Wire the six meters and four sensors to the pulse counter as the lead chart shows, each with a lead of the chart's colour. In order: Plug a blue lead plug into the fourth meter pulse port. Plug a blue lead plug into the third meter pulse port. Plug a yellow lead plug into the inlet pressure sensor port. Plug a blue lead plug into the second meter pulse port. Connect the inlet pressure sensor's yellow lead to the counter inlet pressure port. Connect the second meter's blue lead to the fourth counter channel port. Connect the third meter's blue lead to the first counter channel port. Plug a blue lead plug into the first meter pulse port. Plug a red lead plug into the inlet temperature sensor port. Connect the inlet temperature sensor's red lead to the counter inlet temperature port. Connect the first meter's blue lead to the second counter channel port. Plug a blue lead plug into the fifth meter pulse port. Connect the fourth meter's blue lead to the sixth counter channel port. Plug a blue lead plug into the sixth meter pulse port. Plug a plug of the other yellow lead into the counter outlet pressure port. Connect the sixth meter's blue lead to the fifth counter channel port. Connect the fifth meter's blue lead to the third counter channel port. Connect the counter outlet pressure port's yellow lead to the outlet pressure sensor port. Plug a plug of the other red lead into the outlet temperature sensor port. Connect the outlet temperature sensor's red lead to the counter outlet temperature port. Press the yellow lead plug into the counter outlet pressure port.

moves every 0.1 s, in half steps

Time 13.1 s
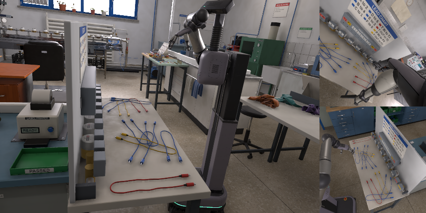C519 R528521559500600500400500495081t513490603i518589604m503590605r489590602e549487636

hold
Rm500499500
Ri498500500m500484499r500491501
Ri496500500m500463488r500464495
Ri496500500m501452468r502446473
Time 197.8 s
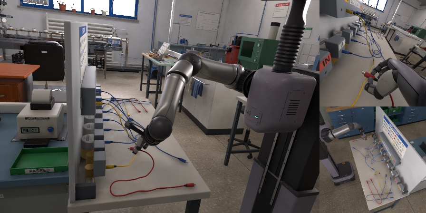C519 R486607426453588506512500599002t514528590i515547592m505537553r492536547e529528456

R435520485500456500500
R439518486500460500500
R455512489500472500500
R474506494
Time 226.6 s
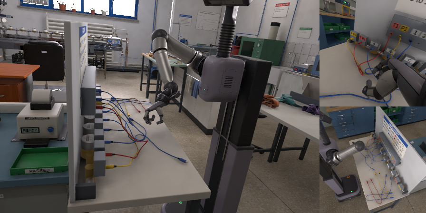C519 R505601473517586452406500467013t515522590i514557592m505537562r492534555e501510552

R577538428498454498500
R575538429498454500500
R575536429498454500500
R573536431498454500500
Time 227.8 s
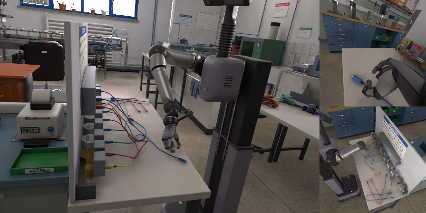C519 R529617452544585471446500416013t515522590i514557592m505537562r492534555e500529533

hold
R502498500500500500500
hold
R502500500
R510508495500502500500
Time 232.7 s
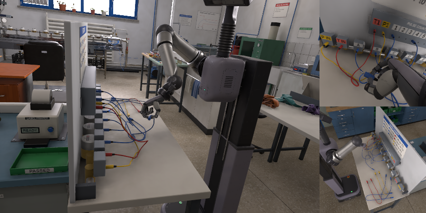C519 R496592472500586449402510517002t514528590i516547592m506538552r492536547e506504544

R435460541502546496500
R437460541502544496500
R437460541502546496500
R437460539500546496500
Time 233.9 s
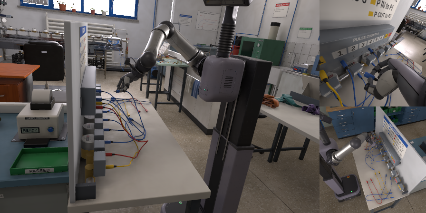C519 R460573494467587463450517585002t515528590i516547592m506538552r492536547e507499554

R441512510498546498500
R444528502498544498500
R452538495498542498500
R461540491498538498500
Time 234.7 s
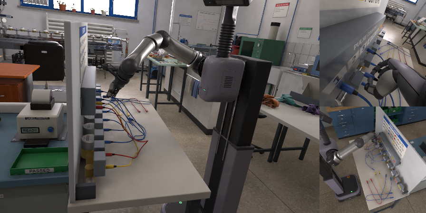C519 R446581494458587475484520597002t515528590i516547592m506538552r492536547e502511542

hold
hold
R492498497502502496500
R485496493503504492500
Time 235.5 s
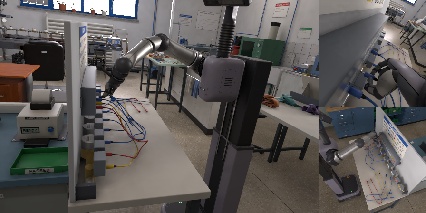C519 R442581492461589477486519597002t514528590i516547592m506538552r492536547e502515539

R490498497
hold
R492500497
hold
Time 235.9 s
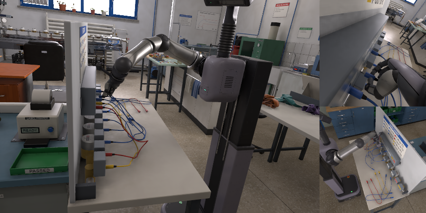C519 R442581492460589477486519597002t514528590i516547592m506538552r492536547e502516538

hold
R500500498
R506500502
R512500503
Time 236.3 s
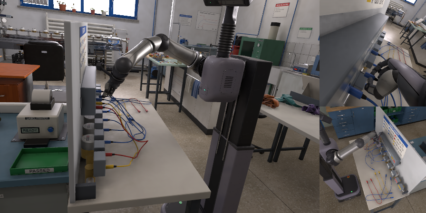C519 R442581492460589477486519597002t515528590i516547592m506538552r492536547e502515539

R514498503
R514498503
hold
hold
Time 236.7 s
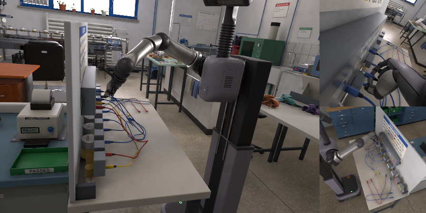C519 R444581493460589477486519597002t515528590i516547592m506538552r492536547e502514540

R502498500500500498500t504516492i503484489
hold
hold
hold
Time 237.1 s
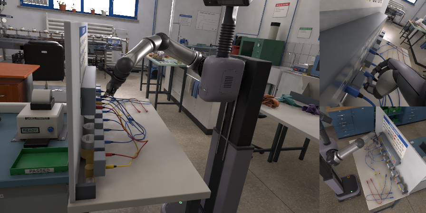C519 R444581493461589477486519597002t516528590i515547592m506538552r492536547e502514540

hold
R502498498499496508500
R502498498497490514500
R502498500497486518500
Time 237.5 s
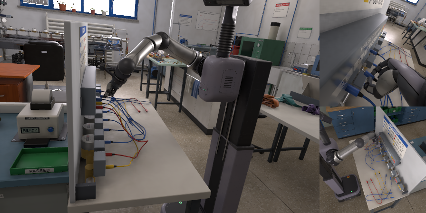C519 R444581493457587475482519596002t517528590i515547592m506538552r492536547e502513541

R502498502497486516500
R496498500497492512500
R490498497
R486498495
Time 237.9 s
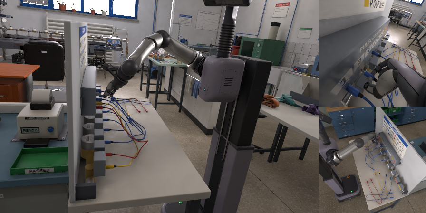C519 R442581493453583471476519595002t517528590i515547592m506538552r492536547e502511542

R484498495
R488498497
R490498497
hold
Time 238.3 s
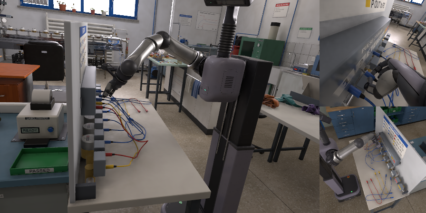C519 R442581492453583471476519595002t516529590i515547592m506538552r492536547e502512542

hold
R498498498
R504498502
R510498503
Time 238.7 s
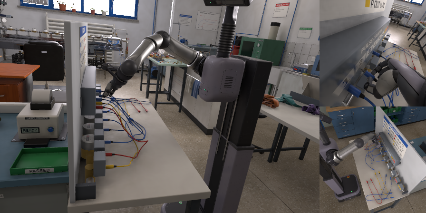C519 R442581492453583471476519595002t517528590i515547592m506538552r492536547e502512542

R514500503
hold
R510498501t501516492i504485488
hold
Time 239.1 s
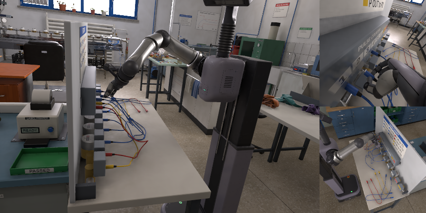C519 R444581493453583471476519595002t517528590i516547591m506538552r492536547e502511543

hold
hold
R502498500501498492500
R502496500505498486500
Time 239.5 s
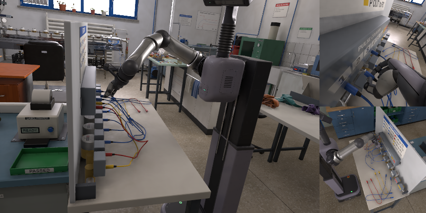C519 R444581493455585472476519595002t517528590i516547591m506538552r492536547e502511543

R504496500505496480500
R504498498505496480500
R504498500507498479500
R502498500507498479500
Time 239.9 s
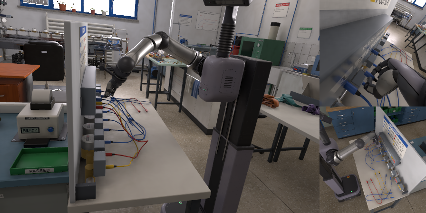C519 R444581493465590473477519595002t517528590i516547591m506538552r492536547e502513542

R498498498
R492498497t500515492
R488498495500500498500
R486498495
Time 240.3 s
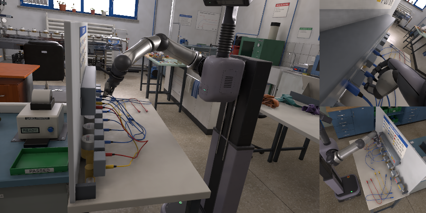C519 R443581493471592475477519596002t516528590i516547591m506538552r492536547e501515541

R490498497
hold
hold
R500500498
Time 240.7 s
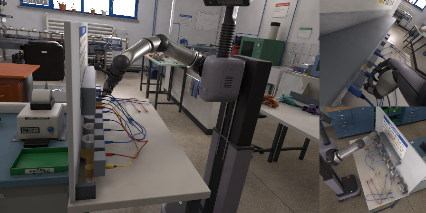C519 R442581492471592475477519596002t515528590i516547591m506538552r492536547e501516540

hold
Rt502518490i504482486
R496498496t502521487i505480483
R492498495t503522486
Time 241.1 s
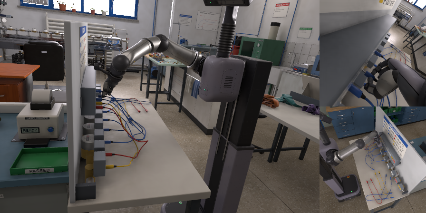C519 R441581492471592475477519596001t515529590i516547591m506538552r492536547e501516540

R487496493i505479482
R485498491
R483498491
R483498491
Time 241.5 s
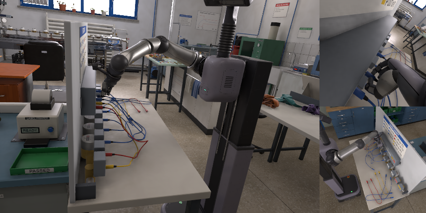C519 R440581492472593475477519596001t514529590i515547592m506538552r492536547e501518538

R481498491
R481498491
hold
hold
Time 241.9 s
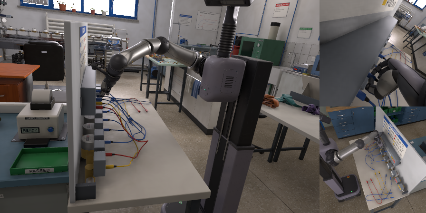C519 R439581492472593475478519596001t513530589i515548592m506538552r492536547e501519537

R492500495
R500500500
R506500502
R508498503
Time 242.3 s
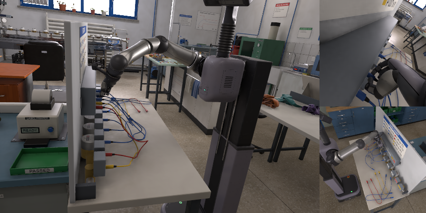C519 R439581492471592475477519595001t514529590i516547592m506538552r492536547e501518538

R508498501t503522485i505479483
hold
R506498502
hold
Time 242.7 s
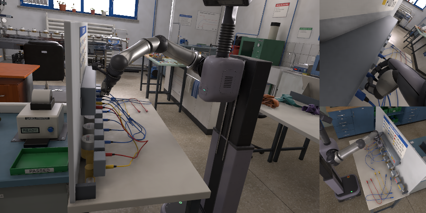C519 R440581492471592475477519595001t515529590i516547592m506538552r492536547e501517539

hold
R504498498
R500498496
R495498492
R489498493
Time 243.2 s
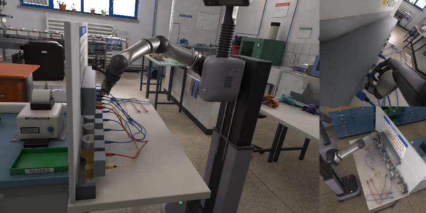C519 R439581492471592475477519596001t514529590i515547592m506538552r492536547e501518538

R487498493
R483498491
R483498491
R485498491
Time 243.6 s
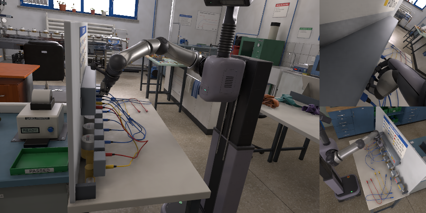C519 R438581491472593475478519596000t513530589i515548592m506538552r492536547e501520537

hold
hold
R494498496
R502500500
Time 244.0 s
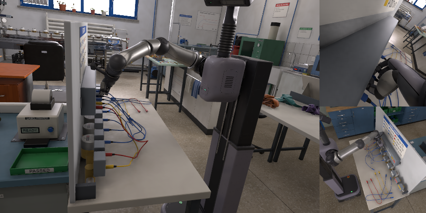C519 R438581491471592475478519596000t512530589i515548592m506538552r492536547e501520537

R506500502
R510500503
hold
hold
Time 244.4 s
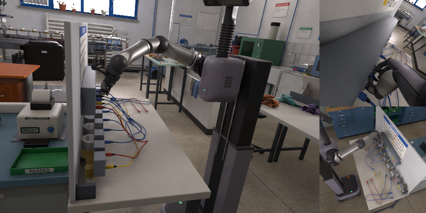C519 R439581492471592475477519595000t514530590i515548592m506538552r492536547e501518539

R506498502
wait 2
R504498502t501512493i502488492
R502498500t499500500i500499500
R502496500t500498500i500501500
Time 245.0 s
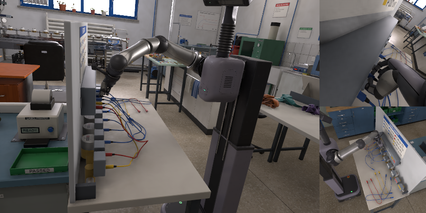C519 R439581492471592475477519596002t514528590i516548592m506538552r492536547e501518539

R502496500t500497500i499502500
R506490500t500497499i499503499
R510480501t500493500i499508499m500499502r500499502
R520460505t500495500i498508499m500499505r500499504
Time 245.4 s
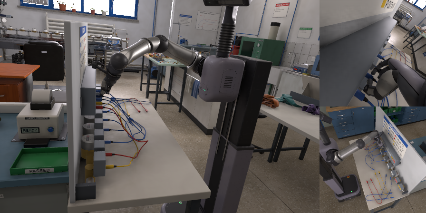C519 R440579492471592475477519596010t514523590i515554592m506537553r492535548e501517539

R527448508i499505500m500500506r500499504
R526450506m500500505r500499505
R518462505m500500505r500499505
R510480501
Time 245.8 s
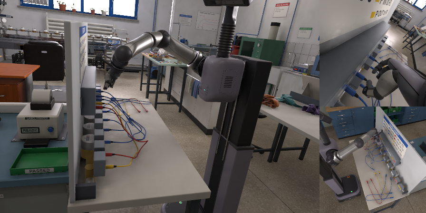C519 R444571493471592475477519595013t514521590i514557592m506537560r492534554e502511542

Rt500500501m500500503
hold
hold
Rt500501500 B500496500
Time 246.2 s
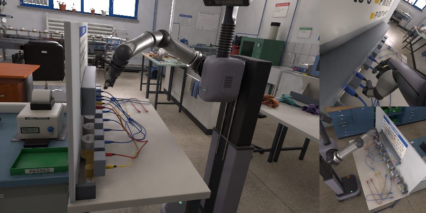C519 R444571493471592475477519596013t514521591i514557592m506537562r492534555e503511543

R504498500 B500485500
B500470500
B500457500
B500448499
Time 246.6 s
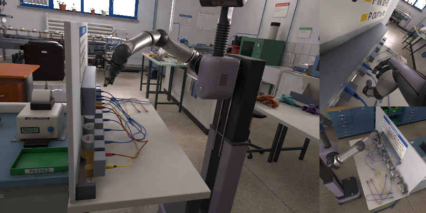C519 R440571507471592475477519596013t514522591i514557592m506537562r492534555e500510554

B499445499
B499447500
R504498496 B500455500
B500467500
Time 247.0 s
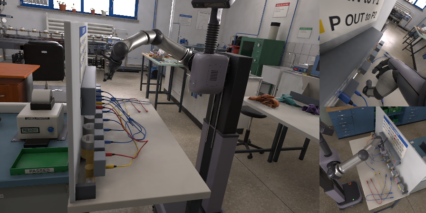C519 R434571530471592474477519595013t514522591i514557592m506537562r492534555e494510576

B500482500
hold
hold
hold
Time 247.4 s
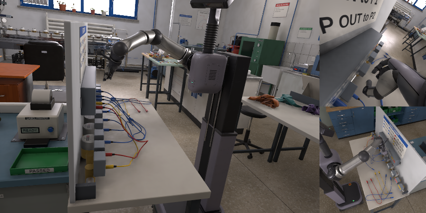C519 R434571530471593475477519596013t514522591i514557592m506537562r492534555e493511580

hold
hold
hold
hold
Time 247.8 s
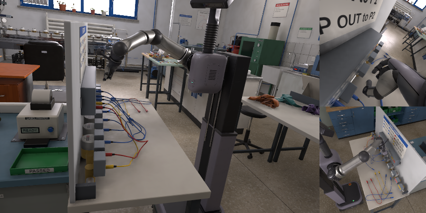C519 R434571531471592475477519596013t514522591i514557592m506537562r492534555e493510580

hold
R502500502500492502500
R503504510502484504500
R502512526503472508500
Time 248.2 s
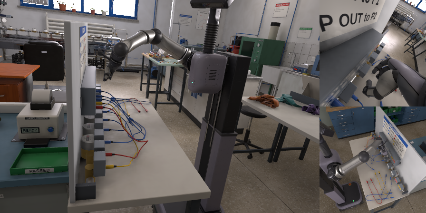C519 R434571531472592474473518595013t514522591i514557592m506537562r492534555e493510582

R503522542505464510500
R504532560503460510500
R505540572503458510500
R506546580503456510500
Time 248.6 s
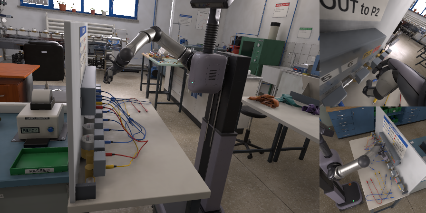C519 R434577541473591469451514586013t514522591i514557592m506537562r492534555e492506595

R506548582503456510500
R506548584501456510500
R508550584499456510500
R508550584499456510500
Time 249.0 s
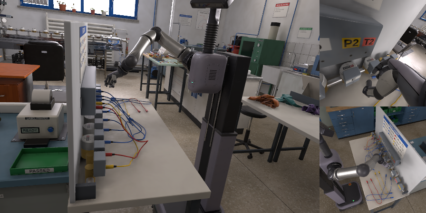C519 R434585556476590463428509569013t514522591i514557592m506537562r492534555e494507613

R506550582499456510500
R505552576499456510500
R505558570497456510500
R504574554497456510500
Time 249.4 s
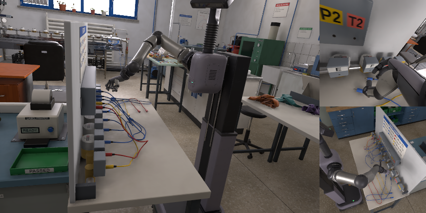C519 R435597571483587455410505544013t514522591i514557592m506537562r492534555e497513630

R503588536495456510500
R501596520495458510500
R501592510495462508500
R500568504496474506500
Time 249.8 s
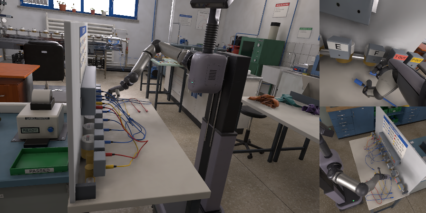C519 R436613575490585449402501520013t514522591i514557592m506537562r492534555e498527639

R502542500
R502518498
R502506498
R500500500500500500500
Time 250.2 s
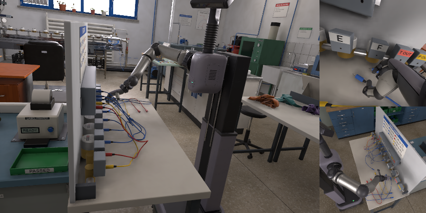C519 R436617575491585448401500516013t514522591i514557592m506537562r492534555e497532640

hold
hold
R497506488500502500500
R493516480
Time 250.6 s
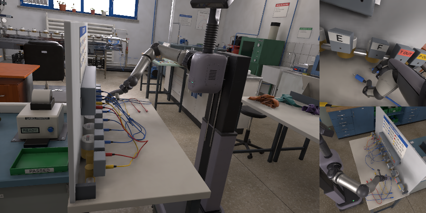C519 R436618574491585448401500517013t514522591i514557592m506537562r492534555e497532639

R490528473500504500500
R490534471500504500500
R494534472
R497530480t500504500i500496500
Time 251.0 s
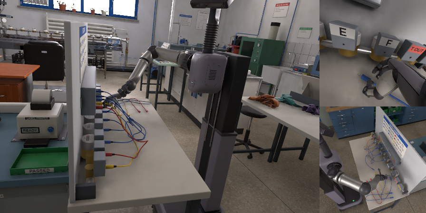C519 R434624569490585448402500518013t514522591i514557592m506537562r492534555e493536634

R499522488i501495500
R502516496i501495500
R502508498t501503500i501495500
Rt500502500i500495500
